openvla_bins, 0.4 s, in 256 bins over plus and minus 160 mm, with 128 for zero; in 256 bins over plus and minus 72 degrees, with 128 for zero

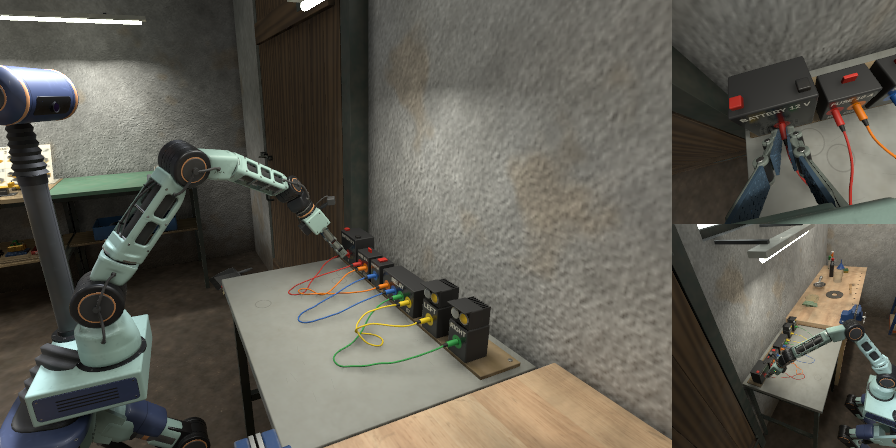R 13 88 1345, 56 69 46, 39 27 -88, 11. Base. Camera 559, -3 -95 -30

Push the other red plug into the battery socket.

128 128 128 128 127 128 50 128 128 128
